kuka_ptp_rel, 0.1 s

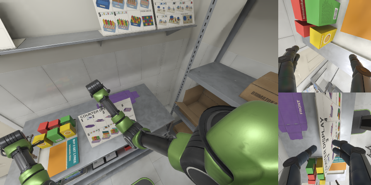R joints -21 38 87 -13 -87 -163, 678 -22 1151, 0 1 -100, -100 0 0, 40, tips 0 -29 146, 12 28 147, -12 28 147. L joints 23 28 77 -13 -103 -16, 661 492 1006, 58 27 -77, -80 0 -60, 126, tips 0 75 145, 12 -74 147, -12 -74 147. Torso joints 743. Base. Head -28 44. Camera 108 -46 1753, 64 -33 -69, -46 -89 0

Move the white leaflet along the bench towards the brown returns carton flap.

R: PTP_REL {A1 -0.03, A2 0.04, A3 -0.10, A4 -0.03, A5 0.04, A6 0.03}
R: GRIP(39.7)
L: PTP_REL {A1 0.02, A2 0.05, A3 -0.12, A4 0.01, A5 0.06, A6 -0.01}
SET_base({forward -1.1, left -3.8, turn_left -0.33})
